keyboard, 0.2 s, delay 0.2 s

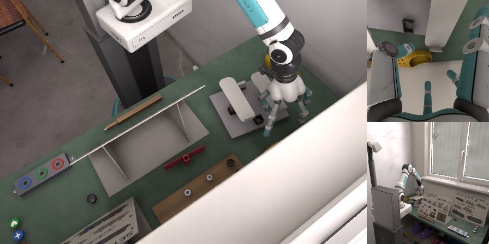R 298 730 404, 25 95 -20, 89 -31 -34, 97, tips 0 -57 146, 112 -36 130, 33 46 147, -33 46 147, -111 -36 131. Camera 867, -4 89 45, 100 5 0

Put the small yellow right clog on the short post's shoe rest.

> a5 f15 s33 i4 e11 j2
